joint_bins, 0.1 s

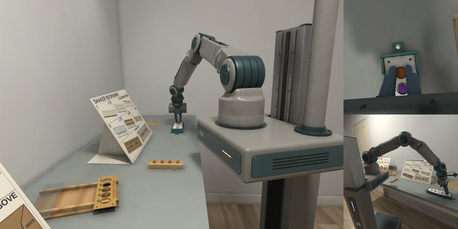R joints 92 65 14 72 -43 30 -124, 101 -697 39, -11 -33 -94, -95 32 0, 15. Torso joints 615. Base. Camera 425 633 362, -20 -96 -20, -98 21 -3

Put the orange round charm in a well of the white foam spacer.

128 128 128 127 128 128 128 70 128 128 128 128
